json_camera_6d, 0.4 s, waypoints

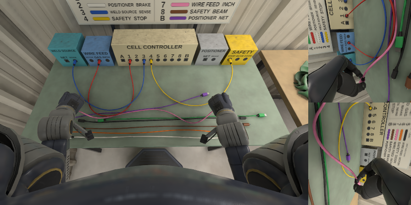R 306 13 573, 69 0 72, -44 -79 43, 3, tips 15 34 124, 16 60 126, 6 45 64, -10 43 57, -22 42 52. L -367 20 563, -71 14 69, -34 78 -52, 3, tips 15 -33 125, 16 -58 127, 7 -45 64, -10 -42 57, -22 -42 52. Base. Head 0 63. Camera 621, 0 -45 -89
{"right": {"position": [0.306, 0.013, 0.573], "rotation": [-0.572, 0.616, 0.542, -0.445, -0.788, 0.425], "gripper": 0.003, "thumb": [0.015, 0.034, 0.124], "index": [0.016, 0.060, 0.126], "middle": [0.006, 0.045, 0.064], "ring": [-0.010, 0.043, 0.057], "little": [-0.022, 0.042, 0.052]}, "left": {"position": [-0.367, 0.020, 0.563], "rotation": [0.613, 0.605, 0.508, -0.345, 0.784, -0.517], "gripper": 0.003, "thumb": [0.015, -0.033, 0.125], "index": [0.016, -0.058, 0.127], "middle": [0.007, -0.045, 0.064], "ring": [-0.010, -0.042, 0.057], "little": [-0.022, -0.042, 0.052]}, "base": [0.000, 0.000, 0.000], "head": [-0.001, 1.101]}

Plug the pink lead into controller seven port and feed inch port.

{"right": {"position": [0.250, -0.070, 0.588], "rotation": [-0.423, 0.772, 0.473, -0.687, -0.614, 0.388], "gripper": 0.000, "thumb": [0.017, 0.046, 0.121], "index": [0.018, 0.048, 0.122], "middle": [0.007, 0.044, 0.064], "ring": [-0.011, 0.043, 0.057], "little": [-0.021, 0.042, 0.052]}, "left": {"position": [-0.342, -0.065, 0.576], "rotation": [0.483, 0.754, 0.446, -0.581, 0.657, -0.481], "gripper": 0.000, "thumb": [0.016, -0.047, 0.120], "index": [0.019, -0.042, 0.121], "middle": [0.007, -0.045, 0.063], "ring": [-0.010, -0.042, 0.057], "little": [-0.021, -0.041, 0.052]}, "base": [0.000, 0.000, 0.001], "head": [-0.009, 1.095]}
